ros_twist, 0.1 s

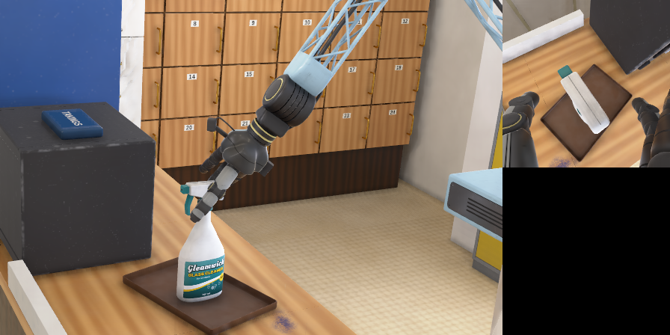R 461 635 237, 30 49 -82, 84 -54 -2, 149, tips 0 -87 176, 30 122 159, 0 85 178, -30 125 156. Camera -1023 1377 888, 82 -47 -33, -47 -88 8

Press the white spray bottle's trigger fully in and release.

twist: {linear: {x: -0.010, y: 0.014, z: -0.016}, angular: {x: 0.10, y: -0.07, z: -0.63}}
gripper: {position: 0.142}
thumb: {thumb_x: 0.000, thumb_y: 0.015, thumb_z: 0.009}
index: {index_x: 0.000, index_y: 0.000, index_z: 0.000}
middle: {middle_x: 0.000, middle_y: -0.014, middle_z: 0.008}
ring: {ring_x: 0.000, ring_y: 0.000, ring_z: 0.000}
